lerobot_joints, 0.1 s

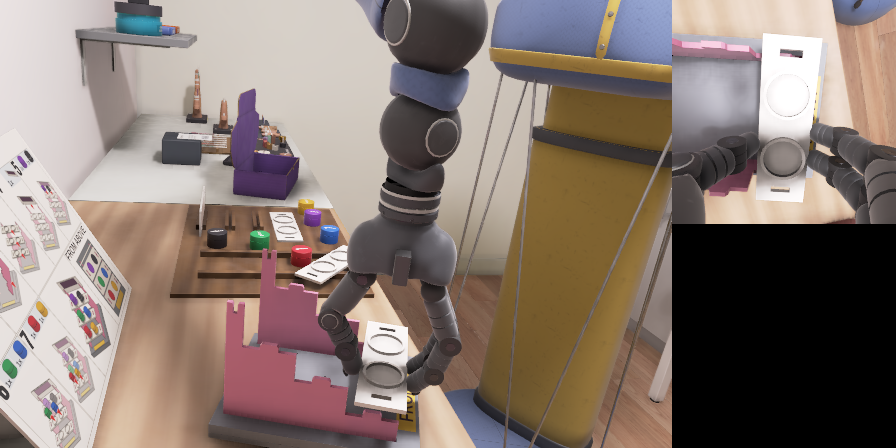R joints 82 3 -113 72 -65 -1 33, 790 125 854, 0 0 -100, -62 79 0, 48, tips 0 -36 176, 15 35 178, -15 34 178. Torso joints 881. Base. Camera 1212 423 1198, -69 -64 -34, -71 70 10
{"j1.pos": 82.2, "j2.pos": 2.7, "j3.pos": -113.2, "j4.pos": 72.1, "j5.pos": -65.4, "j6.pos": -0.6, "j7.pos": 32.8, "grip.pos": 31, "thumb_x.pos": 0.0, "thumb_y.pos": -35.7, "thumb_z.pos": 176.1, "index_x.pos": 15.2, "index_y.pos": 34.7, "index_z.pos": 177.9, "middle_x.pos": -15.2, "middle_y.pos": 34.2, "middle_z.pos": 177.6, "t1.pos": 880.5, "forward.pos": 0.0, "left.pos": 0.0, "turn_left.pos": 0.0}

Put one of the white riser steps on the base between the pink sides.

{"j1.pos": 82.1, "j2.pos": 2.8, "j3.pos": -113.3, "j4.pos": 72.0, "j5.pos": -65.2, "j6.pos": -0.6, "j7.pos": 32.4, "grip.pos": 22, "thumb_x.pos": 0.0, "thumb_y.pos": -21.1, "thumb_z.pos": 172.5, "index_x.pos": 15.2, "index_y.pos": 24.4, "index_z.pos": 175.1, "middle_x.pos": -15.2, "middle_y.pos": 22.5, "middle_z.pos": 174.8, "t1.pos": 880.5, "forward.pos": 0.0, "left.pos": 0.0, "turn_left.pos": 0.0}
